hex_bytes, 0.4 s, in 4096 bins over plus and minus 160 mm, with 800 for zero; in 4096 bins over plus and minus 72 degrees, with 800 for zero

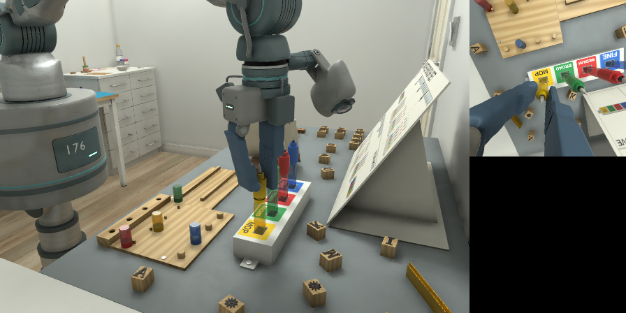R 42 216 484, 1 100 2, 83 -2 56, 20. Base. Camera 336, -1 34 94, 100 2 0

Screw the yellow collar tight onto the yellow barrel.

7DF7F98027F97F79D6D7A800800800
